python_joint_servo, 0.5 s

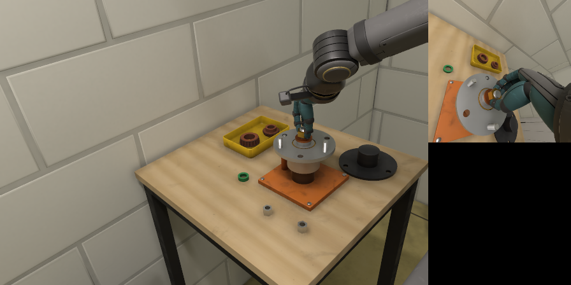R joints -32 -4 -14 121 -43 49 80, 446 39 134, 0 0 -100, 79 -61 0, 16, tips 11 25 104, 20 55 105, 5 54 104. Torso joints 448. Base. Camera 67 562 504, 69 -52 -51, -65 -75 -12
arm.servo_j([-0.564, -0.068, -0.251, 2.107, -0.745, 0.847, 1.402])
arm.gripper.move(0.016)
arm.move_thumb(0.011, 0.025, 0.104)
arm.move_index(0.020, 0.055, 0.105)
arm.move_middle(0.005, 0.054, 0.104)
torso.move(0.448)
base.move(0.000, 0.000, 0.000)

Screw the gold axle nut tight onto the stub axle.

arm.servo_j([-0.574, -0.167, -0.365, 2.199, -0.591, 0.575, 0.835])
arm.gripper.move(0.022)
arm.move_thumb(0.011, 0.022, 0.104)
arm.move_index(0.020, 0.059, 0.105)
arm.move_middle(0.004, 0.057, 0.104)
